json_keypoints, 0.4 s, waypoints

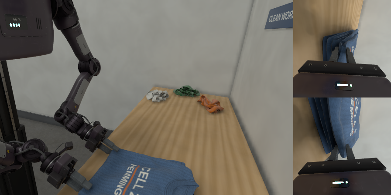R 384 -105 879, 89 -2 -46, 46 -1 89, 24. L 390 97 879, 89 -1 -45, 45 -1 90, 24. Base. Camera 658 -479 1372, -23 91 -36, 96 27 7
{"right": {"points": [277.1, -102.9, 934.6, 373.5, -104.7, 860.0, 393.6, -105.2, 898.7]}, "left": {"points": [282.5, 97.8, 932.9, 399.7, 96.4, 899.0, 380.1, 96.7, 859.7]}, "base": [0.0, 0.0, 0.000]}

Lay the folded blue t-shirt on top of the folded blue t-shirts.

{"right": {"points": [239.8, -108.4, 949.1, 333.3, -110.2, 870.6, 355.0, -110.6, 908.8]}, "left": {"points": [244.8, 102.4, 948.8, 360.2, 100.7, 909.2, 338.6, 100.8, 870.8]}, "base": [-0.1, 0.1, 0.000]}
